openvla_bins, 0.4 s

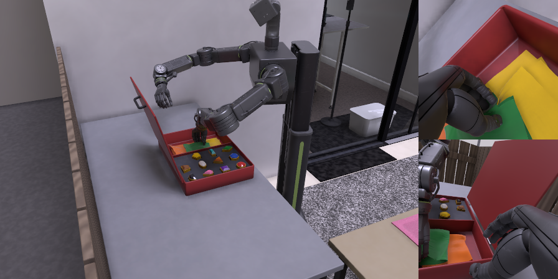R -203 -178 1813, 42 90 11, -26 23 -94, 40, tips 12 13 105, 17 66 105, 3 65 105, -10 66 102, -23 68 92. L -31 16 1808, 8 92 37, 36 32 -87, 15, tips 13 -26 104, 18 -53 105, 3 -53 105, -11 -53 102, -23 -55 92. Base. Camera 951, -2 -86 -51

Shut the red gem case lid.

128 128 128 128 128 128 126 128 128 128 128 128 128 128 128 128 128 128 128 128 128 128 128 110 116 138 125 133 93 128 135 128 128 123 129 128 123 128 128 123 128 128 123 128 128 128 128
